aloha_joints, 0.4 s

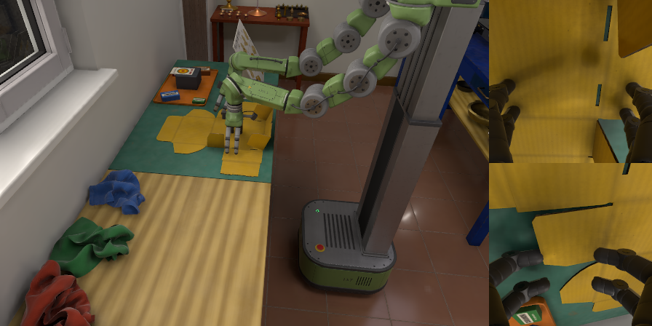R joints 1 28 8 57 35 -87 -65, 678 -164 12, 34 16 -92, 0 99 17, 51, tips 18 -35 131, 18 32 131, -18 32 130, -18 -32 130. L joints -14 27 10 60 40 -119 -36, 578 70 15, 1 0 -100, 1 100 0, 126, tips 18 73 146, 18 -73 146, -18 -73 146, -18 73 147. Torso joints 740. Base. Camera 419 1299 877, 7 -78 -62, -99 -11 2
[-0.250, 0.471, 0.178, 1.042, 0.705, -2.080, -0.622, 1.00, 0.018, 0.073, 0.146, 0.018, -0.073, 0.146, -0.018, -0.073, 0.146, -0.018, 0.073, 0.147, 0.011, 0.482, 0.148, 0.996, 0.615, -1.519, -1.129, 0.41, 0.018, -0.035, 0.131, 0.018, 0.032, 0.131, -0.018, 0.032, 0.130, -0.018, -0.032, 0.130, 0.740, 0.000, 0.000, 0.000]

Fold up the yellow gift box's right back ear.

[-0.249, 0.479, 0.153, 1.024, 0.680, -2.033, -0.648, 0.92, 0.017, 0.067, 0.148, 0.018, -0.069, 0.148, -0.018, -0.071, 0.147, -0.018, 0.070, 0.148, -0.016, 0.463, 0.208, 1.041, 0.654, -1.622, -1.044, 0.30, 0.018, -0.031, 0.131, 0.018, 0.033, 0.130, -0.018, 0.032, 0.130, -0.018, -0.033, 0.131, 0.739, 0.000, 0.000, 0.000]
